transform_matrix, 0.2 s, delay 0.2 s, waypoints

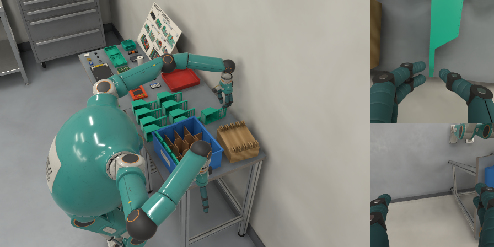R 299 -381 1042, -1 0 -100, 0 100 0, 126, tips 0 -75 146, 12 74 147, -12 74 147. L 677 213 883, -3 -1 -100, -18 98 0, 20, tips 0 19 146, 12 -18 147, -12 -18 146. Base. Camera -25 -1134 2201, 24 67 -70, 94 -34 0
right matrix: -1.000 -0.003 -0.007 0.299 -0.003 1.000 0.004 -0.381 0.007 0.004 -1.000 1.042; gripper: 0.126; thumb: 0.000 -0.075 0.146; index: 0.012 0.074 0.147; middle: -0.012 0.074 0.147
left matrix: -0.983 -0.184 -0.027 0.677 -0.184 0.983 -0.006 0.213 0.028 -0.001 -1.000 0.883; gripper: 0.020; thumb: 0.000 0.019 0.146; index: 0.012 -0.018 0.147; middle: -0.012 -0.018 0.146
base: 0.000 0.000 0.000

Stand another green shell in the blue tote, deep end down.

right matrix: -1.000 0.000 0.002 0.299 0.000 1.000 0.000 -0.380 -0.002 0.000 -1.000 1.043
left matrix: -0.983 -0.181 -0.027 0.677 -0.181 0.984 -0.008 0.213 0.028 -0.003 -1.000 0.870; gripper: 0.019; middle: -0.012 -0.017 0.146
